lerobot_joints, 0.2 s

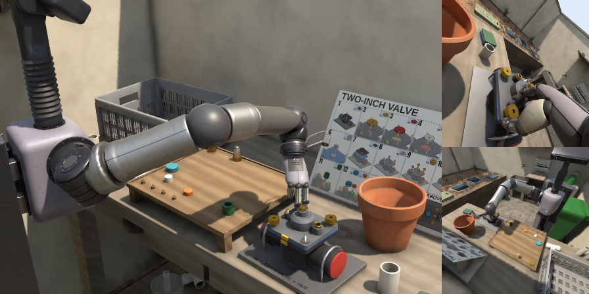R joints 122 35 39 72 104 102 -35, 517 -319 118, 0 0 -100, -56 -83 0, 22, tips 10 22 104, 20 56 105, 4 56 105, -8 33 51. Torso joints 774. Base. Camera -179 -1133 768, 46 78 -42, 85 -53 -4
{"j1.pos": 121.5, "j2.pos": 34.7, "j3.pos": 39.0, "j4.pos": 72.2, "j5.pos": 104.3, "j6.pos": 101.8, "j7.pos": -35.0, "grip.pos": 27, "thumb_x.pos": 10.5, "thumb_y.pos": 21.5, "thumb_z.pos": 104.4, "index_x.pos": 20.0, "index_y.pos": 55.5, "index_z.pos": 105.3, "middle_x.pos": 4.4, "middle_y.pos": 56.0, "middle_z.pos": 105.2, "ring_x.pos": -8.0, "ring_y.pos": 33.3, "ring_z.pos": 51.0, "t1.pos": 773.8, "forward.pos": 0.0, "left.pos": 0.0, "turn_left.pos": 0.0}

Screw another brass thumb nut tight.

{"j1.pos": 129.1, "j2.pos": 41.4, "j3.pos": 37.0, "j4.pos": 89.5, "j5.pos": 90.4, "j6.pos": 90.8, "j7.pos": -51.3, "grip.pos": 33, "thumb_x.pos": 11.5, "thumb_y.pos": 19.4, "thumb_z.pos": 104.4, "index_x.pos": 20.1, "index_y.pos": 57.9, "index_z.pos": 105.2, "middle_x.pos": 4.4, "middle_y.pos": 58.3, "middle_z.pos": 105.2, "ring_x.pos": -8.0, "ring_y.pos": 33.3, "ring_z.pos": 51.4, "t1.pos": 773.8, "forward.pos": 0.0, "left.pos": 0.0, "turn_left.pos": 0.0}
